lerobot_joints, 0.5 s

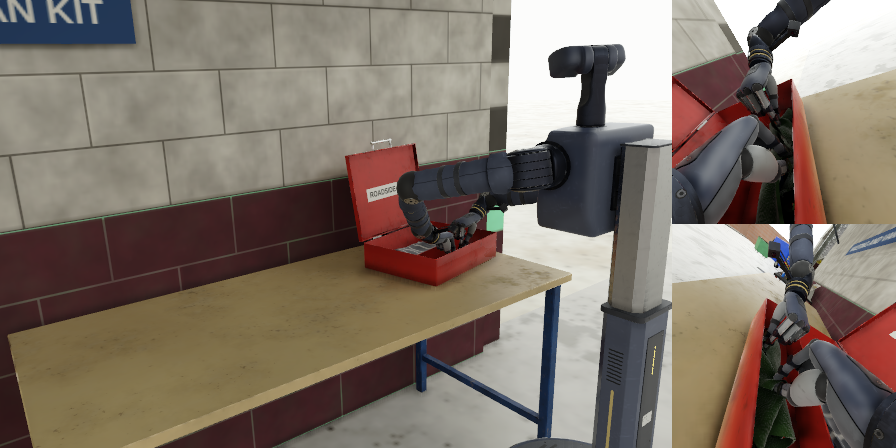R joints 55 28 -64 55 116 -65 -82, 591 -104 74, -4 30 -95, 6 95 30, 0, tips 15 41 125, 22 55 126, 7 45 63, -10 43 56, -22 42 51. L joints 79 23 -122 73 2 20 90, 549 -13 59, -9 -36 -93, -41 86 -30, 0, tips 15 -39 125, 16 -53 126, 6 -45 63, -10 -43 56, -22 -42 51. Torso joints 783. Base. Camera -775 1375 697, 80 -54 -25, -56 -82 -4
{"right_j1.pos": 55.0, "right_j2.pos": 27.9, "right_j3.pos": -63.8, "right_j4.pos": 54.8, "right_j5.pos": 116.0, "right_j6.pos": -64.8, "right_j7.pos": -82.0, "right_grip.pos": 0, "right_thumb_x.pos": 14.5, "right_thumb_y.pos": 41.1, "right_thumb_z.pos": 124.7, "right_index_x.pos": 22.2, "right_index_y.pos": 55.0, "right_index_z.pos": 126.2, "right_middle_x.pos": 6.5, "right_middle_y.pos": 44.8, "right_middle_z.pos": 63.0, "right_ring_x.pos": -10.1, "right_ring_y.pos": 42.6, "right_ring_z.pos": 55.7, "right_little_x.pos": -21.9, "right_little_y.pos": 41.9, "right_little_z.pos": 50.9, "left_j1.pos": 79.0, "left_j2.pos": 23.1, "left_j3.pos": -121.7, "left_j4.pos": 73.4, "left_j5.pos": 1.7, "left_j6.pos": 19.8, "left_j7.pos": 89.6, "left_grip.pos": 0, "left_thumb_x.pos": 15.2, "left_thumb_y.pos": -39.3, "left_thumb_z.pos": 125.4, "left_index_x.pos": 16.5, "left_index_y.pos": -53.2, "left_index_z.pos": 126.1, "left_middle_x.pos": 6.3, "left_middle_y.pos": -44.9, "left_middle_z.pos": 62.6, "left_ring_x.pos": -9.7, "left_ring_y.pos": -43.2, "left_ring_z.pos": 55.7, "left_little_x.pos": -21.8, "left_little_y.pos": -41.7, "left_little_z.pos": 51.2, "t1.pos": 782.6, "forward.pos": 0.0, "left.pos": 0.0, "turn_left.pos": 0.0}

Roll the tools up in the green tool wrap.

{"right_j1.pos": 55.5, "right_j2.pos": 27.9, "right_j3.pos": -65.2, "right_j4.pos": 54.5, "right_j5.pos": 117.2, "right_j6.pos": -63.8, "right_j7.pos": -82.4, "right_grip.pos": 1, "right_thumb_x.pos": 16.6, "right_thumb_y.pos": 60.1, "right_thumb_z.pos": 117.3, "right_index_x.pos": 19.6, "right_index_y.pos": 36.3, "right_index_z.pos": 118.5, "right_middle_x.pos": 6.5, "right_middle_y.pos": 44.9, "right_middle_z.pos": 63.0, "right_ring_x.pos": -10.1, "right_ring_y.pos": 42.7, "right_ring_z.pos": 55.4, "right_little_x.pos": -21.5, "right_little_y.pos": 41.7, "right_little_z.pos": 51.2, "left_j1.pos": 79.2, "left_j2.pos": 23.2, "left_j3.pos": -121.8, "left_j4.pos": 73.6, "left_j5.pos": 1.7, "left_j6.pos": 19.7, "left_j7.pos": 89.7, "left_grip.pos": 0, "left_thumb_x.pos": 17.6, "left_thumb_y.pos": -65.7, "left_thumb_z.pos": 114.4, "left_index_x.pos": 20.8, "left_index_y.pos": -27.6, "left_index_z.pos": 114.4, "left_middle_x.pos": 6.3, "left_middle_y.pos": -44.9, "left_middle_z.pos": 62.4, "left_ring_x.pos": -9.8, "left_ring_y.pos": -43.5, "left_ring_z.pos": 55.5, "left_little_x.pos": -21.3, "left_little_y.pos": -41.0, "left_little_z.pos": 51.5, "t1.pos": 782.2, "forward.pos": 0.0, "left.pos": 0.0, "turn_left.pos": 0.0}
